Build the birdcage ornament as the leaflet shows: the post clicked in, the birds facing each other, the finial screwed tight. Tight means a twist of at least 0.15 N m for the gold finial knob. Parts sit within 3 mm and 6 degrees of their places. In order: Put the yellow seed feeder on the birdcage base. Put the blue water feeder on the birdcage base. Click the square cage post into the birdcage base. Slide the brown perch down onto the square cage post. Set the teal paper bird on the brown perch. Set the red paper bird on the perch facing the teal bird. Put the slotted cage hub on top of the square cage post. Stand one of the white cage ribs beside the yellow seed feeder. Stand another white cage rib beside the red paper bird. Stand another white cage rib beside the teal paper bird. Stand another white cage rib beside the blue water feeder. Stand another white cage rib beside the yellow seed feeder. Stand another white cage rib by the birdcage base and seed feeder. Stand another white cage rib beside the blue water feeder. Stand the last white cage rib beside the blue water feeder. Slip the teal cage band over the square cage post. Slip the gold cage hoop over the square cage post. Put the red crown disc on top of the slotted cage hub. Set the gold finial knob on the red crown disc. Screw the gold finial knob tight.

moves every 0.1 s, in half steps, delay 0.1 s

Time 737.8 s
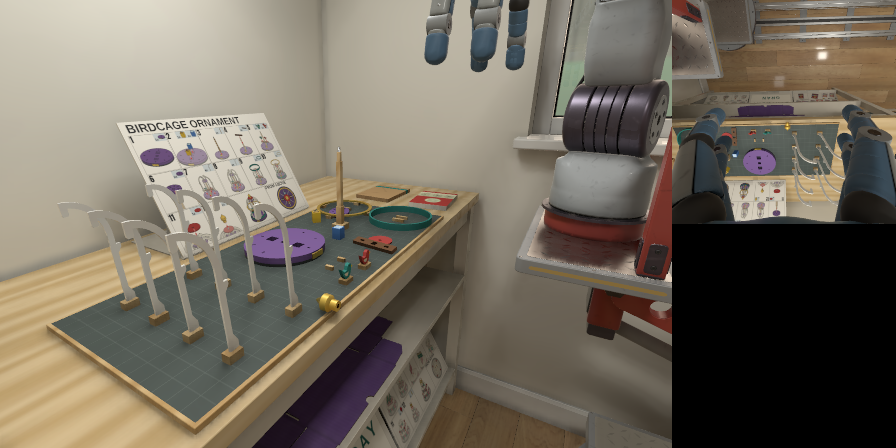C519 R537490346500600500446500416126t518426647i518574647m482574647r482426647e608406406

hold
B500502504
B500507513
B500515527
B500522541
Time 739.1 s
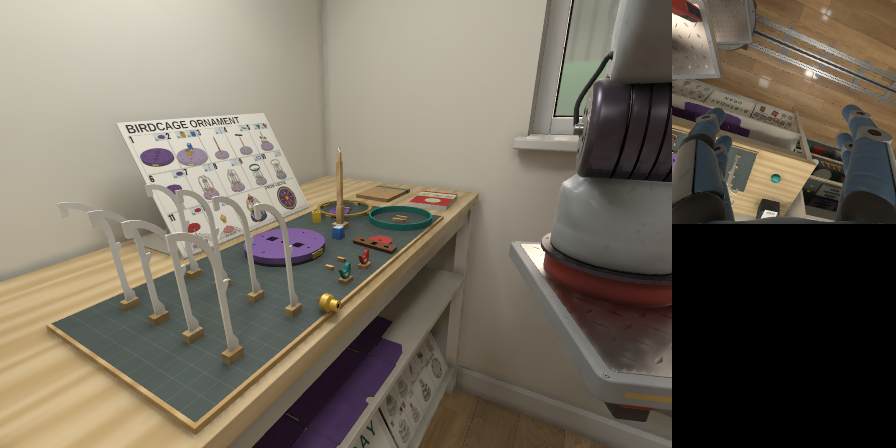C519 R545490262500600500484500401126t518426647i518574647m482574647r482426647e588406350

B515532565
B513527555
B512520543
B509513531
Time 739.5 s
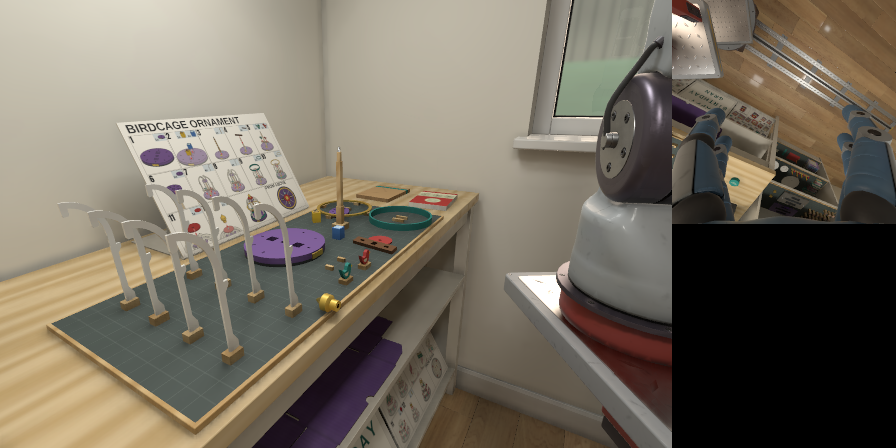C519 R556490230500600500502500400126t518426647i518574647m482574647r482426647e582406321

B505508517
hold
hold
hold
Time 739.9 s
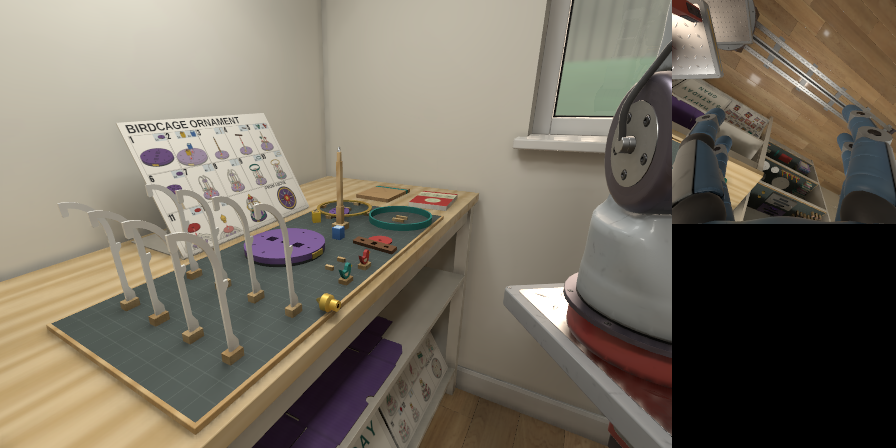C519 R558490222500600500506500400126t518426647i518574647m482574647r482426647e580406312

hold
hold
R492502512500504500500t500502500i500499500m500499500r500501500
R485506527500510500500t500505502i500492503m500492503r500508503
R472510550500520500500t500501500i500499500m500499500r500501500
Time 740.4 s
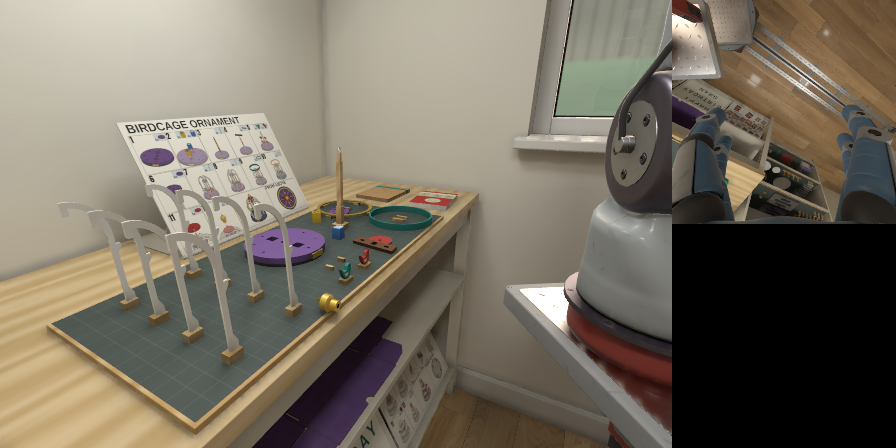C519 R557490224500600500504500400126t518427647i518573647m482573647r482427647e581406313

R459512569500530500500t500503499i500497499m500497499r500503499
R450516587500536500500t500505499i500496499m500496499r500504499
R445518594500538500500t500509499i500492499m500492499r500508499
R444518598502540501500t500510500i500490500m500490500r500510500
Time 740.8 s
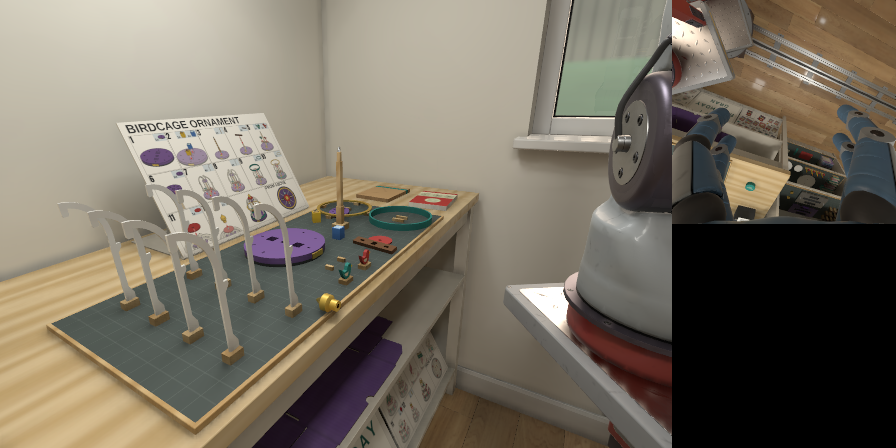C519 R549493239500600499483500402118t518433647i518567647m482567647r482433647e582405323

R442518597502540501500t500509500i500490500m500490500r500510500
R443520595501540503500t500507500i500489500m500489500r500510500
R442520597501540503500t500505500i500490500m500490500r500510500
R444518598502540501500t500505500i500489500m500489500r500511500
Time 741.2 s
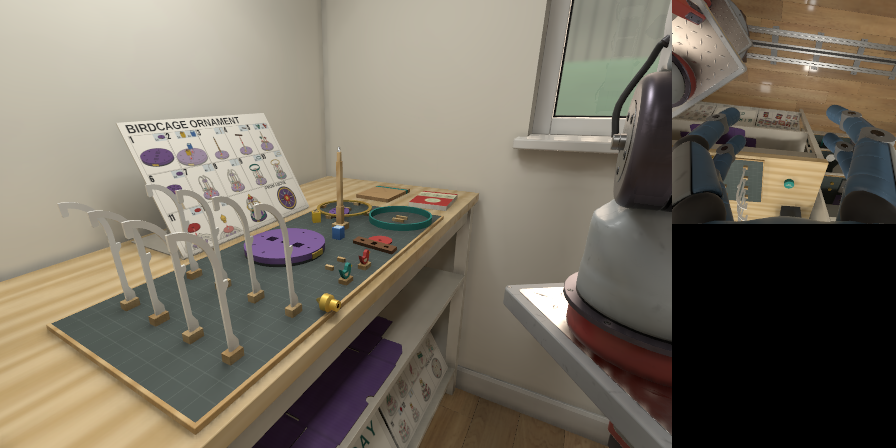C519 R537497259500600500455500411094t518444647i518554647m482554647r482445647e586404333

R444518598502540501500t500506500i500491500m500491500r500510500
R444518598502540501500t500508500i500490500m500490500r500510500
R442520597502540501500t500508500i500496500m500496500r500504500
R440518597502540501500t500508500i500495500m500494500r500505500
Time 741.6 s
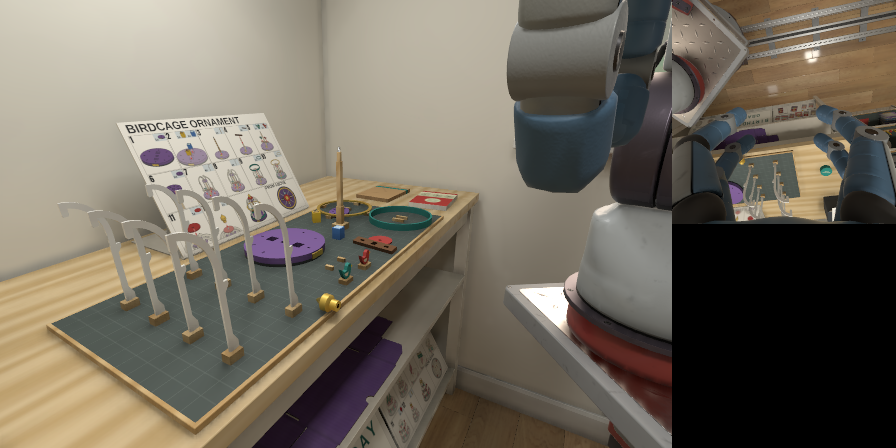C519 R525501279501600499432500427075t518452647i518543647m482543647r482457647e591404338

R442518597501540503500t500508500i500494500m500494500r500506500
R442518597501540503500t500508500i500491500m500491500r500509500
R444520598502540501500t500509500i500489500m500490500r500511500
R447522601502540501500t500510500i500489500m500489500r500511500
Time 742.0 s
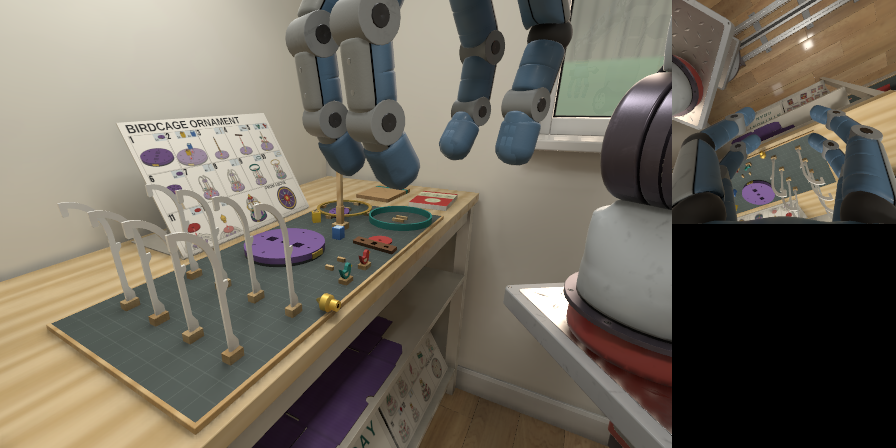C519 R513505299500600499414500449058t518462647i518536647m482536647r482464647e593404337

R454524605504540501500t500511500i500494500m500494500r500506500
R465528611504538501500t500505500i500494500m500494500r500506500
R474532616502538501500t500505500i500495500m500495500r500504500
R481534622502538501500t500505499i500491498m500491498r500509498
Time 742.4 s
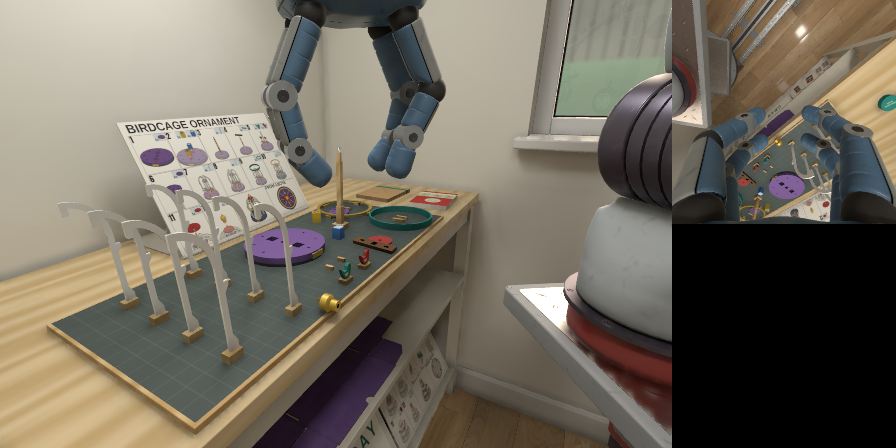C519 R504510322500600499403500475039t518472647i518527647m482527647r482473647e589404334

R481536622502538501500t500514496i500480493m500480493r500520493
R483536622504536501500t500502500i500501500m500501500r500501500
R483536622504536501500t500498501i500506502m500506502r500495502
R482536624502536501500i500510503m500510503
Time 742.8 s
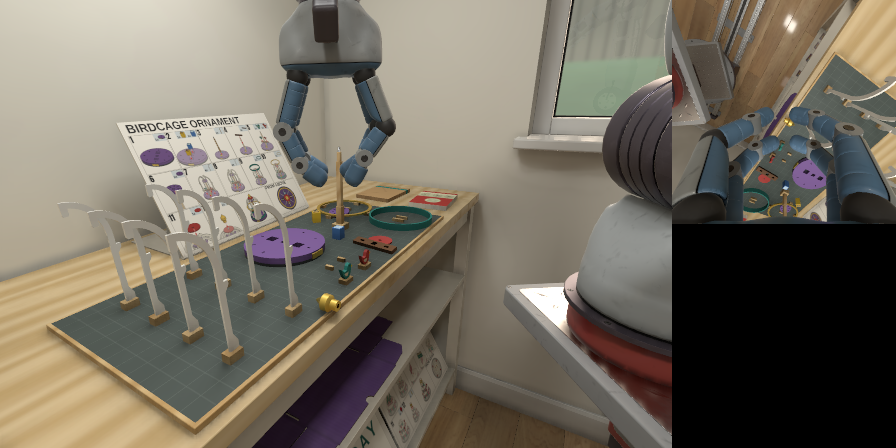C519 R501518350500600499400500506025t518479646i518520646m482520646r482481646e579404335

R482536624502538501500r500495501
R482536624502538501500
R480536624503538499500
R482536624503538499500
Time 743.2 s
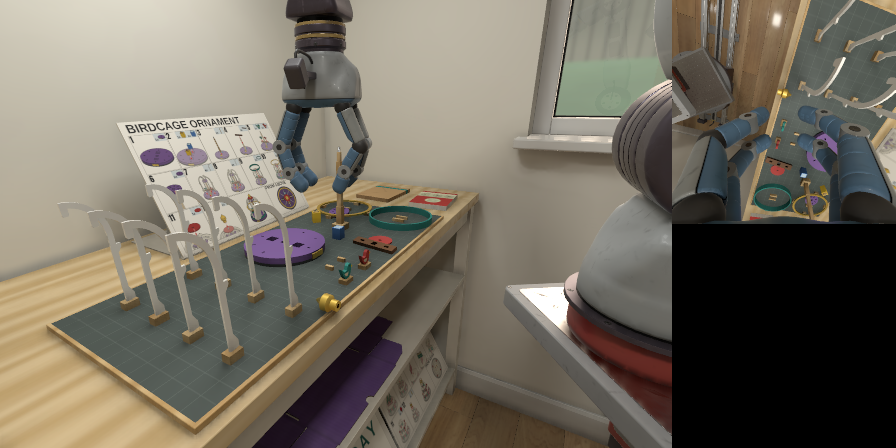C519 R498525372500600499404500529031t518476646i518524646m482524646r482476647e569405340

R482536624504536501500
R482536624504536501500
R480536624503538499500
R479536626503538499500
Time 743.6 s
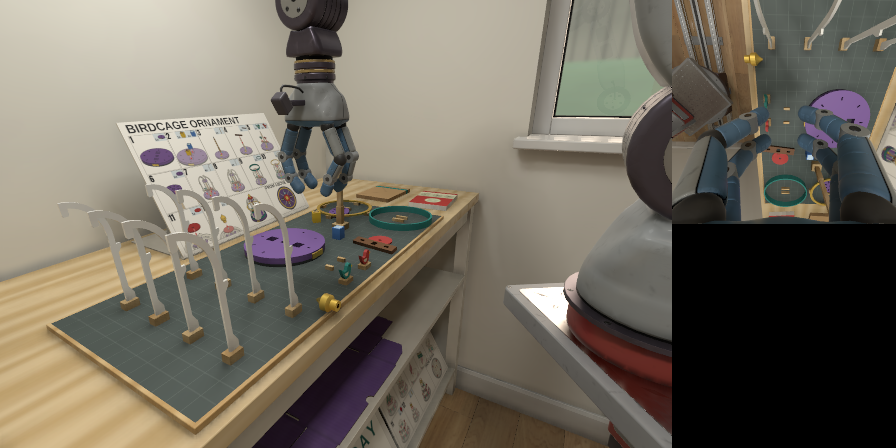C519 R494532398500600499415500553031t518476646i518524646m482524646r482476647e557410353

R479536626502538501500
R482536624502538501500
R482538624502536501500
R482538624502536501500
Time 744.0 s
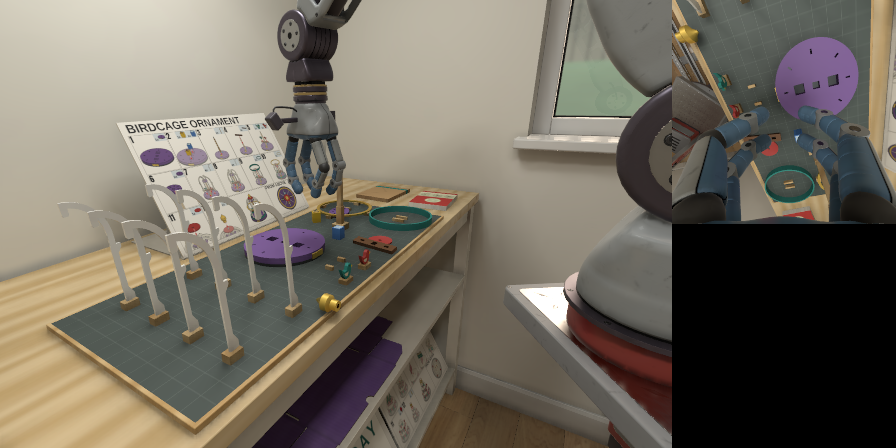C519 R490540426500600499435501576031t518476646i518524646m482524646r482476647e545421374

R480538624502538501500
R480536624502538501500
R483536622502536501500
R485534615502534501500
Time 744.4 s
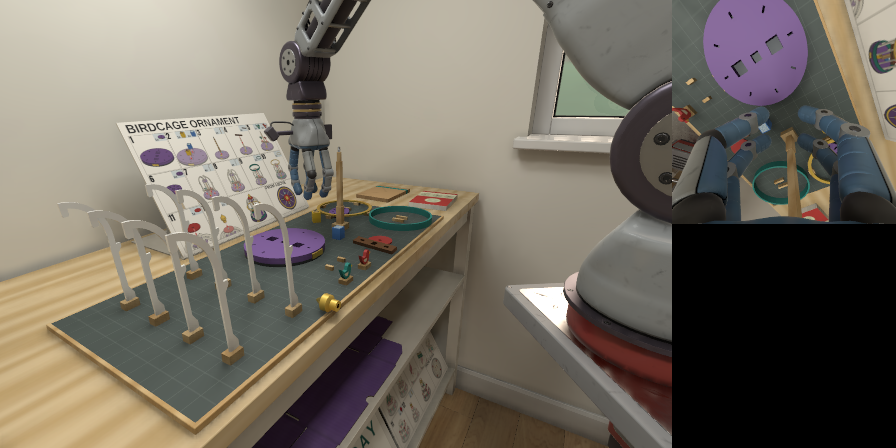C519 R487547449500600499455501589031t518476646i518524646m482524646r482476647e540431386

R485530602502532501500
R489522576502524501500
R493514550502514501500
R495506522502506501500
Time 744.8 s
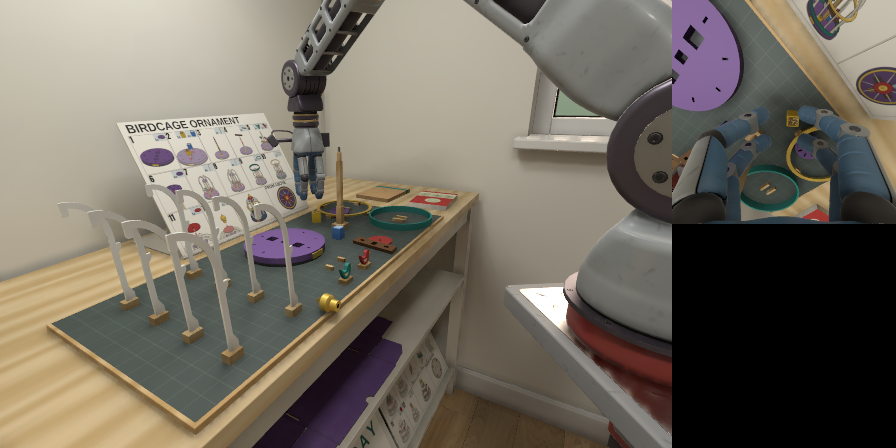C519 R485552468500600499474500597031t518476646i518524646m482524646r482476647e536444400

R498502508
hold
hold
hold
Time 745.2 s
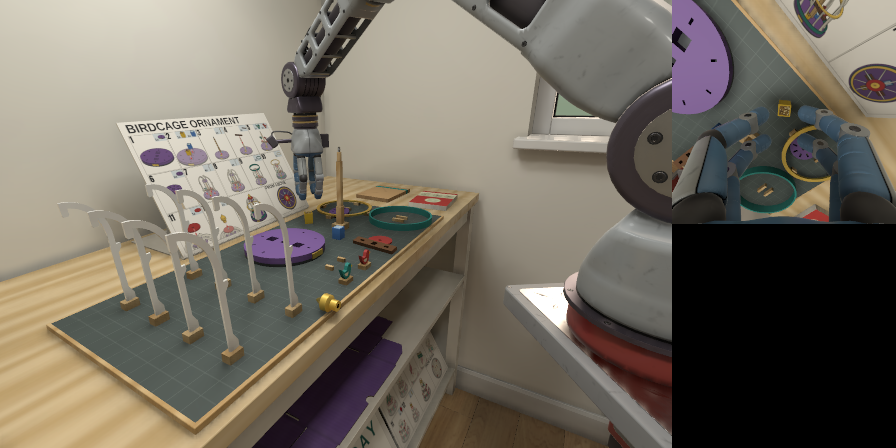C519 R484553469500600500475500597031t518476646i518524646m482524646r482476647e535447402

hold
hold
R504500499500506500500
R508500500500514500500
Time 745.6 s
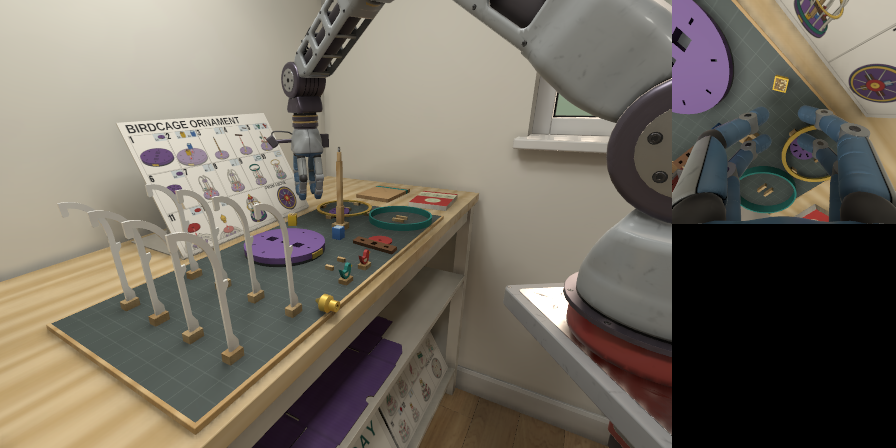C519 R484553469500600500477500597031t518476646i518524646m482524646r482476647e535446402

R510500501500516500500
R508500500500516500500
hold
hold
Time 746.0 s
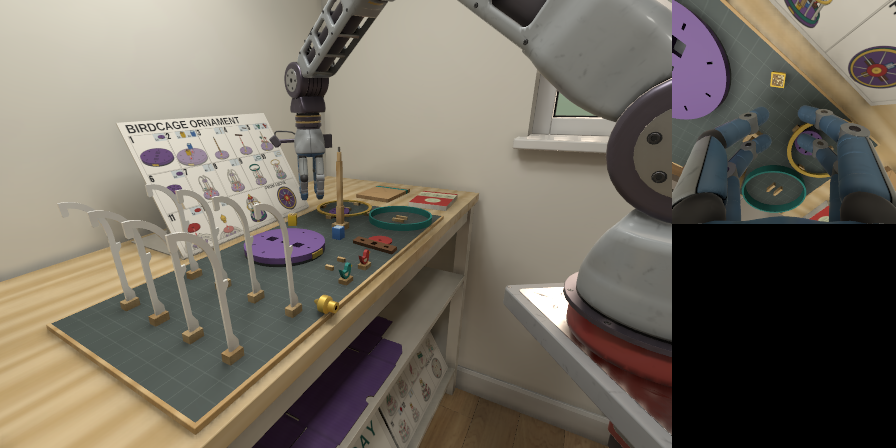C519 R486553469500600500486500599031t518476646i518524646m482524646r482476647e536446402

R500500500
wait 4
R502500501
hold
hold
hold
R490500497500506500500
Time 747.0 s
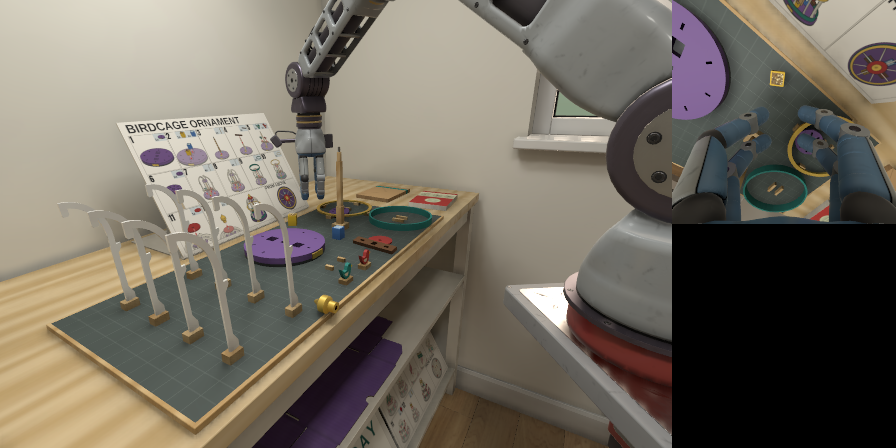C519 R486553469500600500486500599031t518476646i518524646m482524646r482476647e536445402

R482500492500510500500
R473500487501512498500
R471500487501514498500
R471500487500514500500
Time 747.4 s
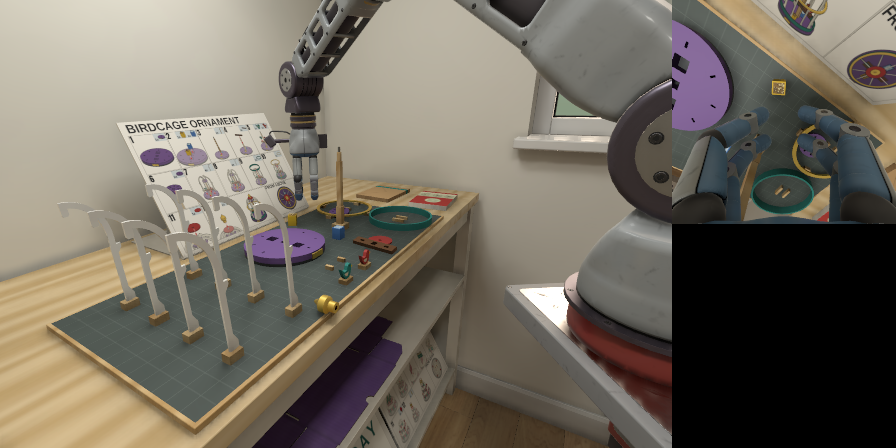C519 R481553467501600501495500600031t518476646i518524646m482524646r482476647e533447401

R478500489500512500500
R487500494
hold
hold
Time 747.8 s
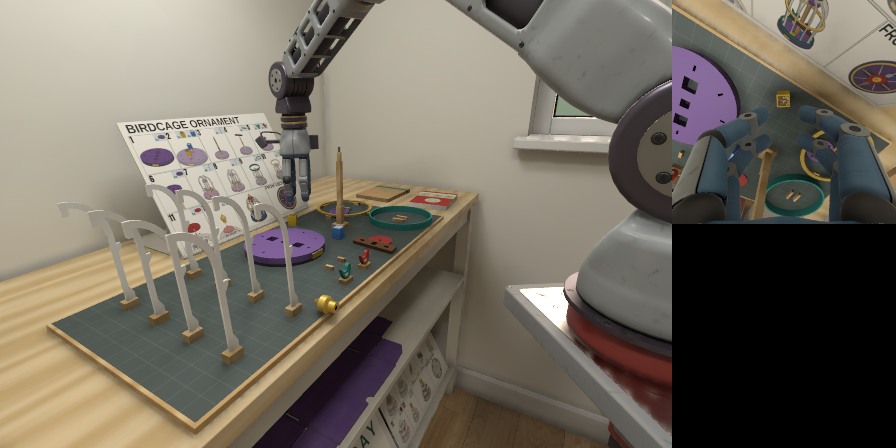C519 R478553466501600500500500600031t518476646i518524646m482524646r482476647e532447400

hold
R498508499
R498518499
R498534499497502501500
R500544500
R500548500
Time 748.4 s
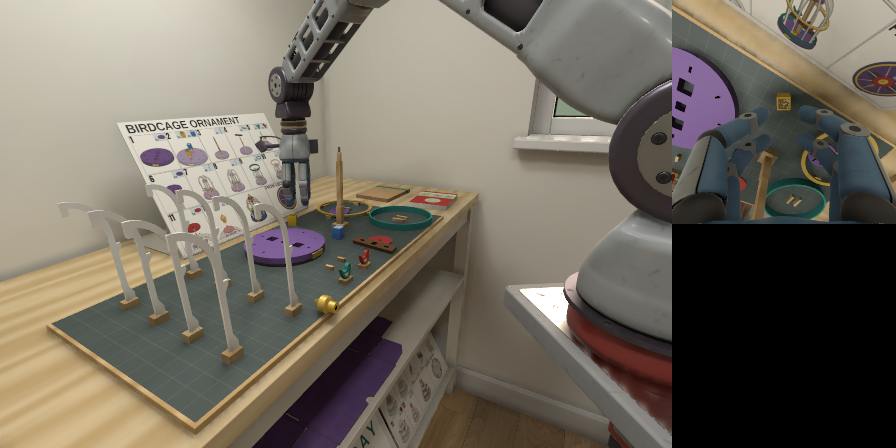C519 R478556466500600500501500600031t518476646i518524646m482524646r482476647e531449401

R498540499
R498526499
R500516500
hold
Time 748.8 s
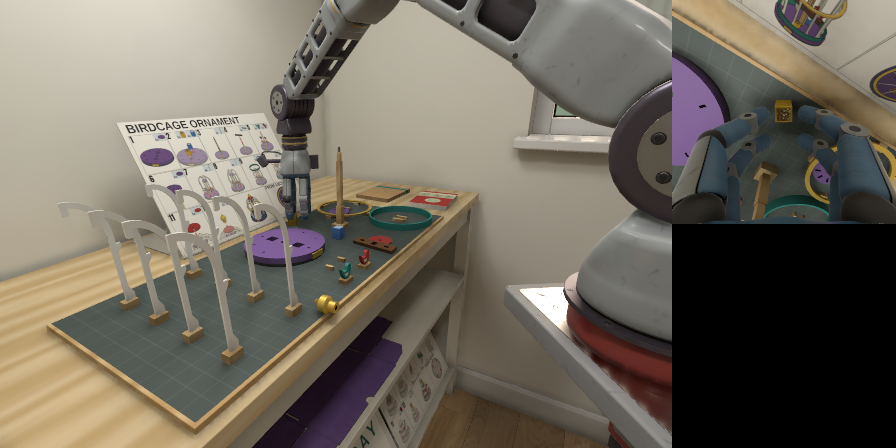C519 R478565466500600499501501600031t518476646i518524646m482524646r482476647e529453403

hold
Rt500501500i500499500m500499500r500502500
Rt500505500i500495500m500495500r500505500
Rr500505500
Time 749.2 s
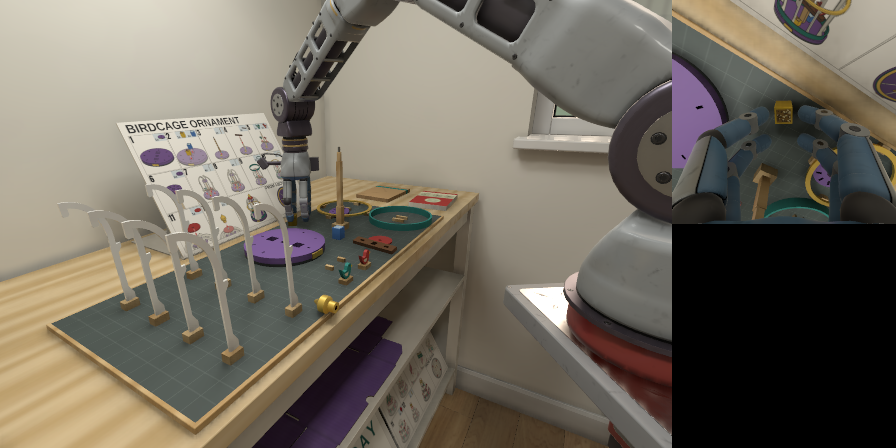C519 R478565466500600499501501600030t518477646i518523646m482523646r482477647e529453403

Rt500505500i500495500m500495500r500505500
Rt500505500i500495500m500495500r500505500
Rt500505500i500495500m500495500r500505500
Rt500505500i500495500m500495500r500505500
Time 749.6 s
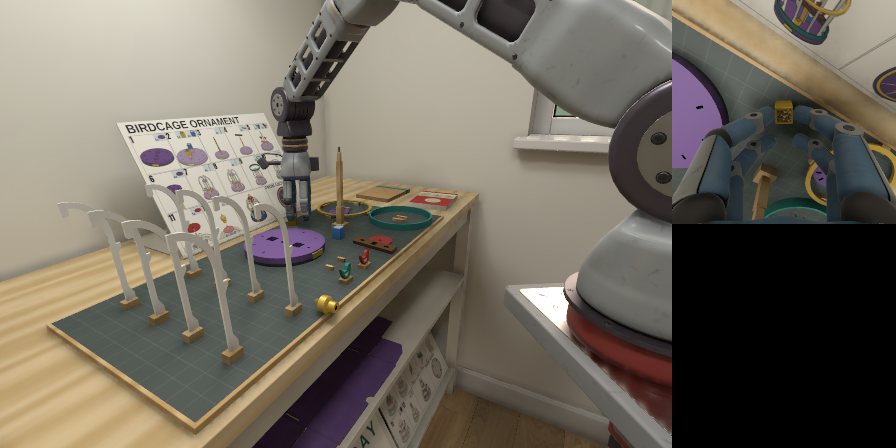C519 R478565466500600499501501600018t518483647i518518647m482517646r482483647e529453403

Rt500499500i500501500m500495500r500505500
Rm500495500r500505500
Ri500500499m500495500r500505500
Rm500495500r500505500
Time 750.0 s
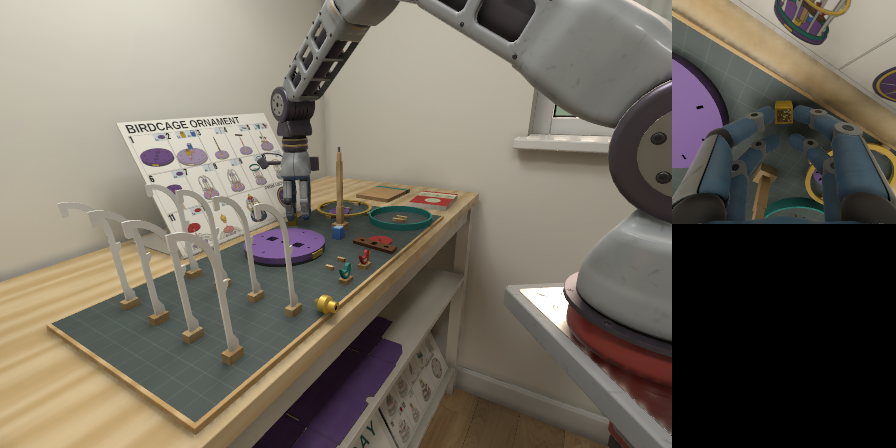C519 R478565466500600499501501600019t518483647i518518647m482512647r482489647e529453403

Rm500495500r500505500
Rm500495500r500505500
Rt500507497i500491497m500492496r500509496
Rt500520491i500473487m500475485r500526484
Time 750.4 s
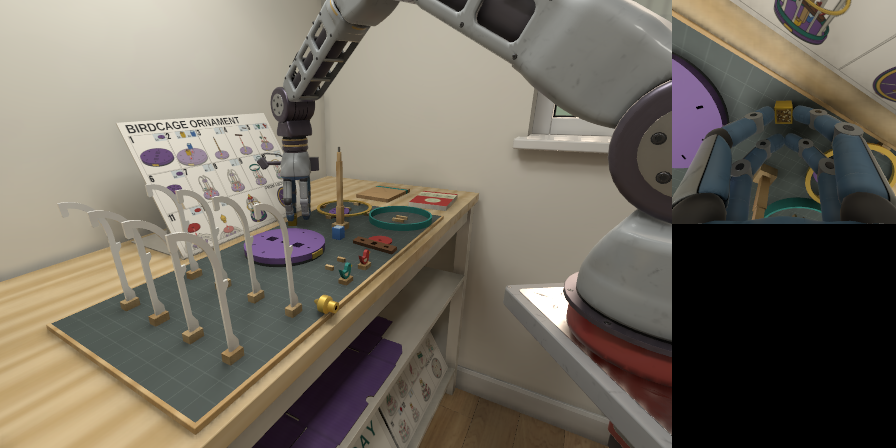C519 R478565466500600499501501600019t518483647i518518646m482507647r482493647e529453403

Rt500530483i500459475m500462471r500538470
Rt500532482i500457472m500460468r500540467
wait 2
R501496498r500539469
R503488497
R512472489
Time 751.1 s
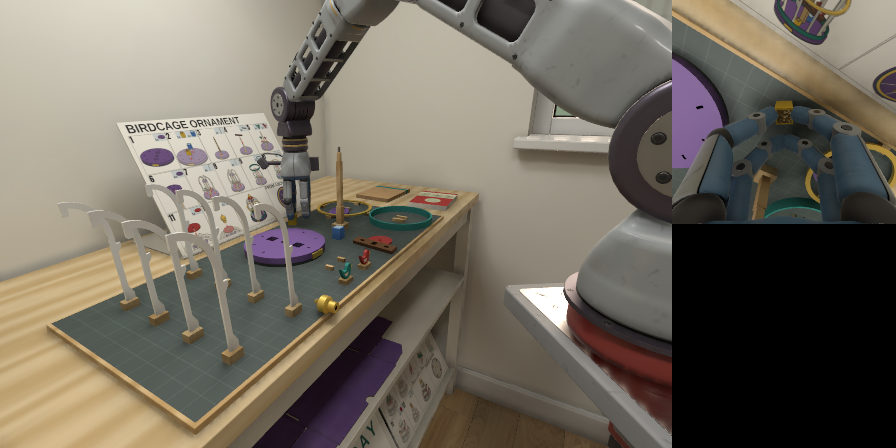C519 R478565465500600499501501600013t518486645i518515645m482505645r482496645e530452403

R522458477
R535442461500502500500
R541434448500504500500
R540438433500512500500
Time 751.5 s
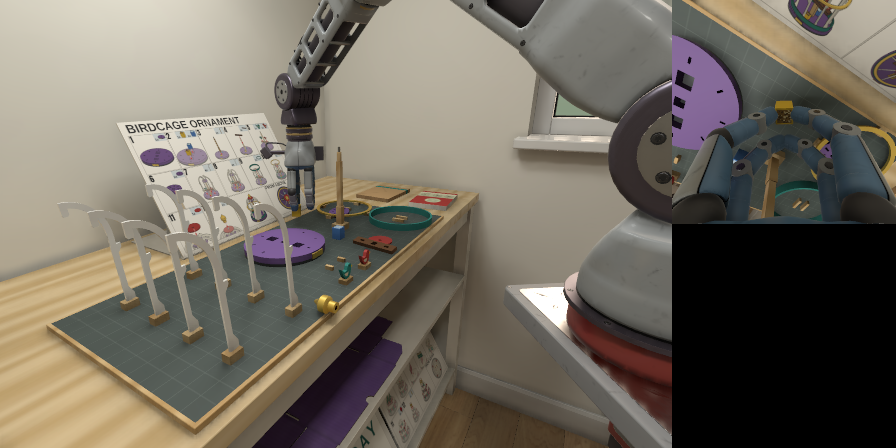C519 R482557461500600500502500600013t518486645i518515645m482505645r482496645e533444398

R528452419500520500500
R512470403498532499500
R497484394498544499500
R489498394498550499500
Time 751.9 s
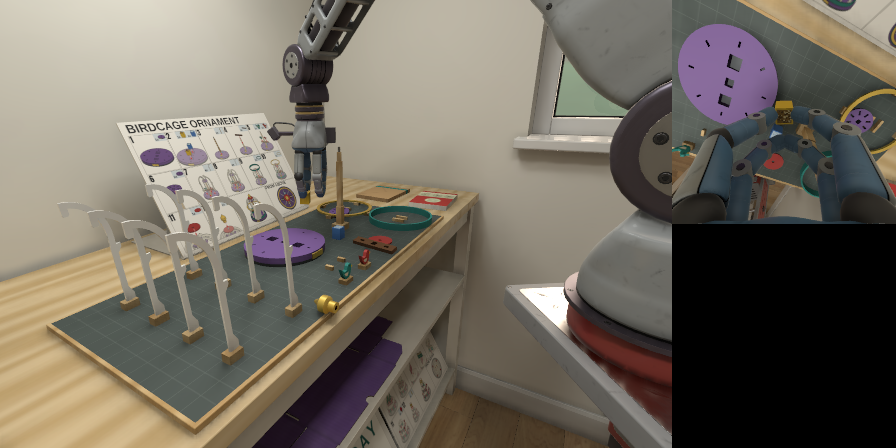C519 R488547445499600500515500599013t518486645i518515645m482505645r482496645e540430386

R488508398500548500500
R489528415500540500500
R491544436500530500500
R494556465498518499500
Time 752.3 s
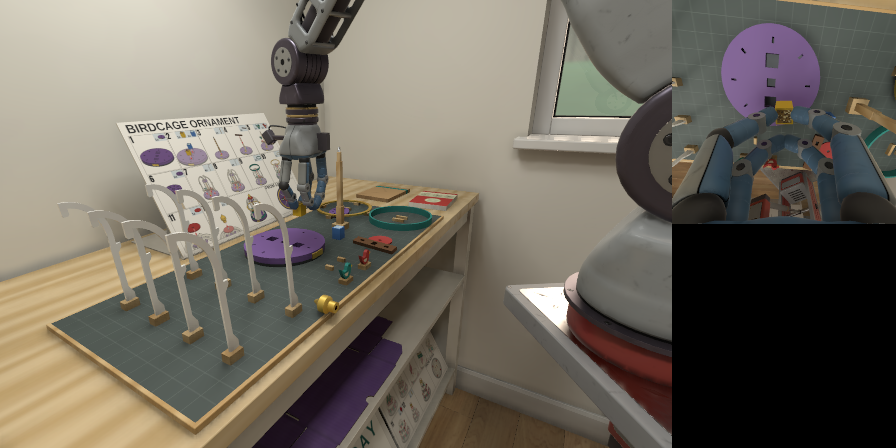C519 R486549424499600501547500589013t518486645i518515645m482505645r482496645e540424375

R497554484
R499542496
R500524500
R500510500
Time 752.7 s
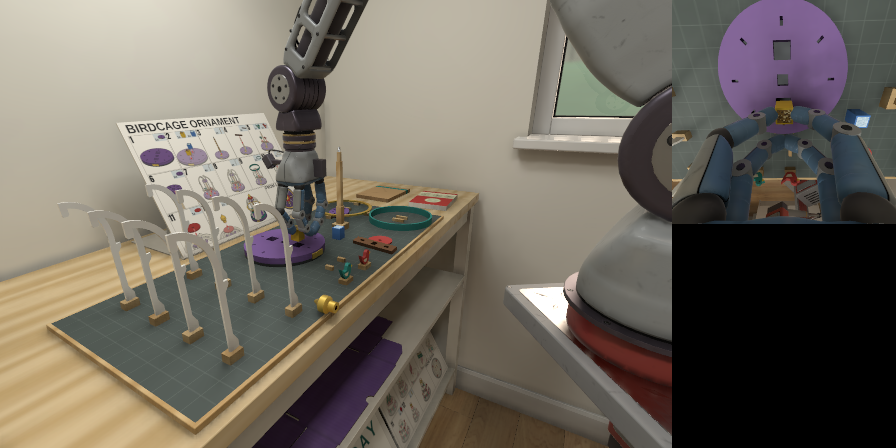C519 R485559419500600500554500584013t518486645i518515645m482505645r482496645e535427377

hold
hold
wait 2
R499500502
R499502502499500502500
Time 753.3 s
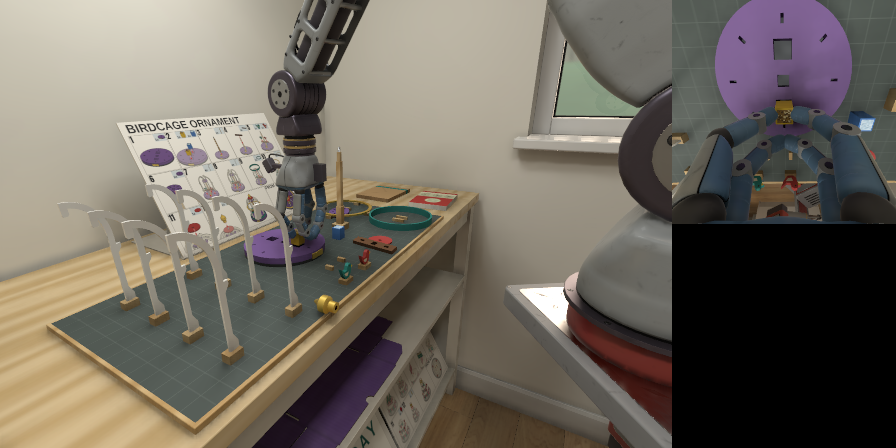C519 R485560419499600500553500585013t518486645i518515645m482505645r482496645e535428377

R499506502
R500506500
R500508500
R500508500
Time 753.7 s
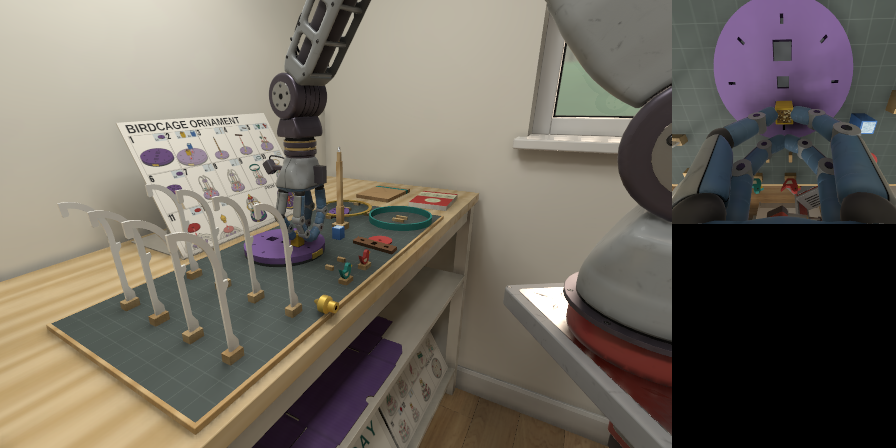C519 R485561420499600500553501585013t518486645i518515645m482505645r482496645e535428378

R500510500
R500500500
hold
hold
